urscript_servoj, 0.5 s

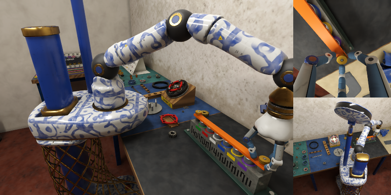R joints 18 59 -32 63 30 66 -4, 557 -332 131, -1 0 -100, 71 -71 -1, 38, tips 0 -27 147, 23 14 146, -24 13 147. Torso joints 577. Base. Camera 225 -709 509, 0 91 -41, 100 -2 -4
servoj([0.3130, 1.0247, -0.5594, 1.0975, 0.5184, 1.1576, -0.0727])
rq_move(187)
set_thumb([0.000, -0.027, 0.147])
set_index([0.023, 0.014, 0.146])
set_middle([-0.024, 0.013, 0.147])
set_torso([0.577])
set_base([0.000, 0.000, 0.0000])

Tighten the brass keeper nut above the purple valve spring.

servoj([0.4208, 0.9868, -0.3330, 1.0891, 0.3080, 1.1233, -1.1464])
rq_move(186)
